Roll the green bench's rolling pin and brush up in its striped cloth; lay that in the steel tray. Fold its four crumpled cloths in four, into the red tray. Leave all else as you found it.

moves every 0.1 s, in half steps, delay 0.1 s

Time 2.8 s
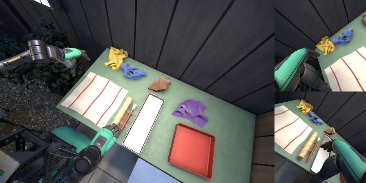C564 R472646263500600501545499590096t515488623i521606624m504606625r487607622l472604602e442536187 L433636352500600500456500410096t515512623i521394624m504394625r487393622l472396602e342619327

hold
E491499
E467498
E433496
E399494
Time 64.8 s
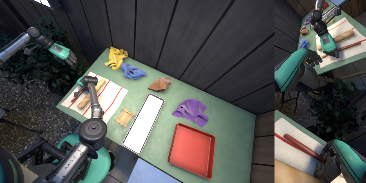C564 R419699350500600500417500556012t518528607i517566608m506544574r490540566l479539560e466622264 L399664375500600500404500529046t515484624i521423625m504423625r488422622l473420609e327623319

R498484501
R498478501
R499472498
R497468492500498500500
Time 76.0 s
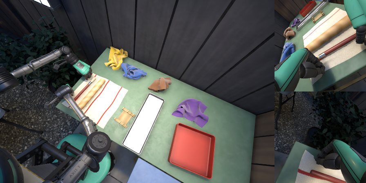C564 R397695331506600497426506566000t513545625i522549625m503547626r488547622l473549609e467635254 L418695371500600500412500547000t514458626i521450625m504454625r488453622l473451609e362620317

R506488498502502503500t505529486i497482492m502492495 L502488496t505467485i498518492
R506482498502502506500t505528487 L504482495m501507495
R505478497e509506489 L504480495
R505480497501502504500 L504480495
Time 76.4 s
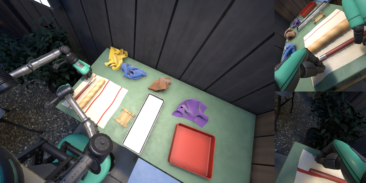C564 R398693331503600498426503567000t515548624i523549625m507548626r488547622l473549609e468635252 L419692370500600500412500547000t514454625i522450626m504453625r488453622l473451609e358623317

R506484498501502504500m498491495 L502486496t501503500i499500500m499496500r500496500l500496500
R504488499e503504491 L503488498
R503492498501500502500t500495500i498501500m497502499r500504500l500504500e498508489 L502492499r500497500
Re497508492 L501494497t501496498i499504498m500499500
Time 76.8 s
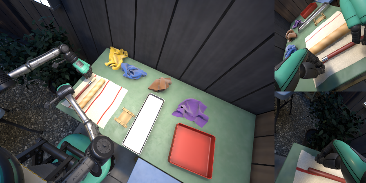C564 R399690330501600499427501568000t514548624i523549625m505548626r488547622l473549609e470637250 L420689369500600500412500547000t514458625i521448626m504450625r488449622l473448609e355624317

R499498498 Lt502488496i499507497m501502499
Rt502508497i498493497m500498499 L500500500t502482493i499509496m501504498
Rt504518492i498488495m501496498 Lt504477490i499513495m500506498
Ri498488495 Li499513495
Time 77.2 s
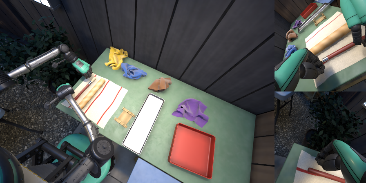C564 R399689330501600499427501568000t513548623i521551626m504549625r488551622l473553609e469638249 L420689369500600500412500547000t514456624i521449626m504450625r488449622l473447609e354624317

Rt504513495i499490496m501496498 Lt503483493i498511496m500505498
Rt504513495i499489496 Lt502492497i498506498m501502499
Rt503512495i499490496 Lt502494498i498505498m501501499
Rt503507497i498492497m500497498 Lt502495498i499505498
Rt502505498i498494498m500498499 Lt502492497i499505498
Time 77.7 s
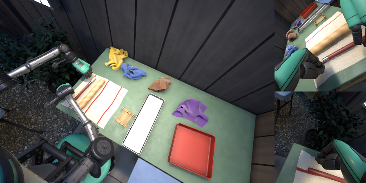C564 R399689330501600499427501568000t514549623i522551626m504550625r488551622l473553609e469638249 L420689369500600500412500547000t514456624i521449626m504450625r488449622l473447609e355624317

Rt503507497i498493497m500497498 Lt503489496i500505498m500502499
Lt503486495i500506497m500503498
Rt503506498m501498499 Lt503489496i499504498m500502499
Rt503512495i499490496m501496498 Lt502494498i499501499m500501500
